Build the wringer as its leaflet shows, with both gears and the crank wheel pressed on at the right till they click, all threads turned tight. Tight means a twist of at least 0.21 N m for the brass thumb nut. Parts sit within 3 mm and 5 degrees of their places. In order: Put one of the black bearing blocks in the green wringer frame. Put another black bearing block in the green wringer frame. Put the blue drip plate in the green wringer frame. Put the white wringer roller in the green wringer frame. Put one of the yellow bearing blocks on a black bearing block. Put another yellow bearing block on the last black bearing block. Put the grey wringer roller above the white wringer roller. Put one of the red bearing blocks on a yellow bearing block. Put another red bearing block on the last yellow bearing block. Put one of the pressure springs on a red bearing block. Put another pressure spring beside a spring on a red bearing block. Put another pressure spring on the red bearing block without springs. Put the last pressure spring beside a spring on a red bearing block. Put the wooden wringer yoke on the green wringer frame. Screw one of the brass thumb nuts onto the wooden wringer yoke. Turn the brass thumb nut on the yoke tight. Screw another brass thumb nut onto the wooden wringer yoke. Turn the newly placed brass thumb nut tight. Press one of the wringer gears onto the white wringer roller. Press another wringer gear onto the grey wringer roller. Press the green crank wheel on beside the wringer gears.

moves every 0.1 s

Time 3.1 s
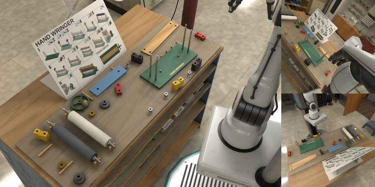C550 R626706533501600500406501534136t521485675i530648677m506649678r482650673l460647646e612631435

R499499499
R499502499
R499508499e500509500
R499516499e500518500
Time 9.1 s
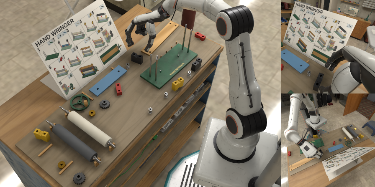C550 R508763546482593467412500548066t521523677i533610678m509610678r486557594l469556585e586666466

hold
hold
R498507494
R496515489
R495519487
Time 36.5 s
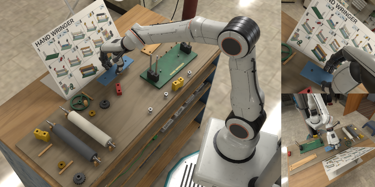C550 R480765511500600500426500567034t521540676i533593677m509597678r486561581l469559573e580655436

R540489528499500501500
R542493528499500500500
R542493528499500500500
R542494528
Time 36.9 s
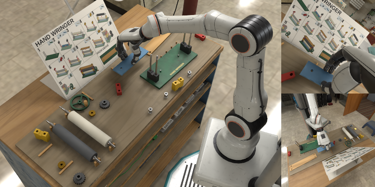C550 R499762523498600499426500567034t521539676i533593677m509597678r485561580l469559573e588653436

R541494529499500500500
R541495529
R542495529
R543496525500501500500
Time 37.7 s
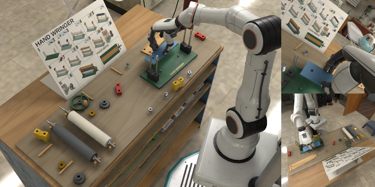C550 R536763536496600497426500568034t521539676i533593677m510597678r485561580l469559573e598652434

R531517475
R520517481
R511517489
R504513496
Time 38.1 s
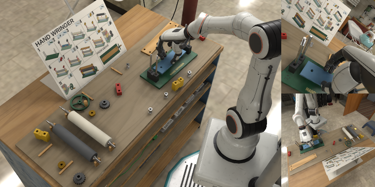C550 R543770529497600497426500568034t521539676i533593677m510597678r485561580l469559573e601651429

R501507498
hold
hold
hold
hold
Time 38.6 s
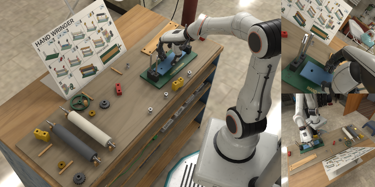C550 R543771529497600497426501568034t521539676i533593677m510597678r485561580l469559573e600651430

hold
R499499499
hold
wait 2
R500501500501502500500
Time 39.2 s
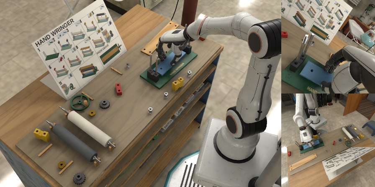C550 R543771528498600497426501568034t521539676i533593677m510597678r485561580l469559573e600651430

R500504501502504500500
R500506500
R500507499500501499500
R500507499
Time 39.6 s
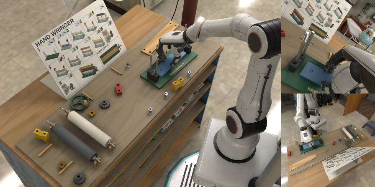C550 R543773529498600498429500570032t521540676i533589676m510598678r485561580l469559573e600651430

R500506499
hold
R501506499500500500500
hold
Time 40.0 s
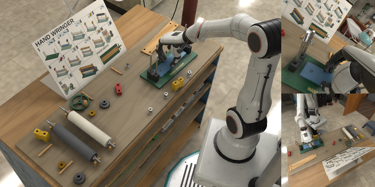C550 R543774529498600499429499571032t521539676i533588676m510597677r485561580l469559573e600651430

hold
R501504501495499503500
R501502502492499505500
R501502501494500504500
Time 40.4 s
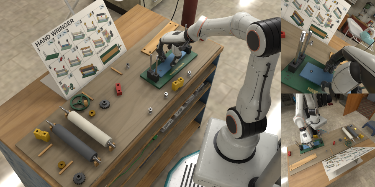C550 R543774529495600495429500570032t521539676i533588676m510597677r485561580l469559573e600652433

R501503499498501501500
R501503498
R502503498499499500500
R502503499499500500500
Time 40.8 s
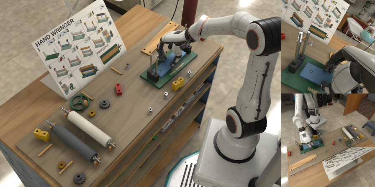C550 R543774529493599492428500570032t521540676i533588676m510598677r485561580l469559573e600652433

R501504501499502500500
R500504501500502500500
R499504500500502500500
R500504499
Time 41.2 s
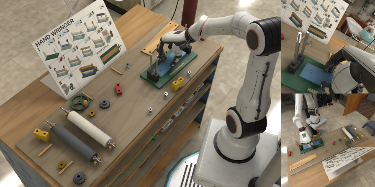C550 R543774529492599492430500571032t520539676i533588676m510597677r485561580l469559573e600652433

R502504498
R501504498
R500504498499499499500
R500504499
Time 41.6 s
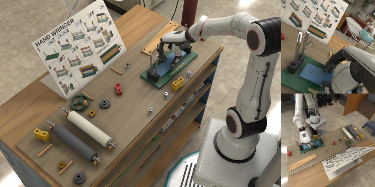C550 R543774529492599493430500572032t520540676i533588676m510598677r485561580l469559573e600652433

hold
R501505499
hold
R501506499
R501507499
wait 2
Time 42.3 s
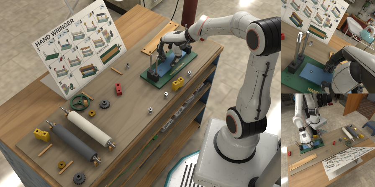C550 R543774529493599492430500571032t521540676i533588676m510598677r485561580l469559573e600652433

R501500499
R501493499499500500500
R500486500
R500483500
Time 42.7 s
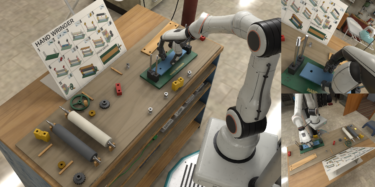C550 R543770529493599492430501571031t521541676i533588676m510599678r485561580l469559573e600651431

R500490499
hold
hold
hold
R502502499499500503500
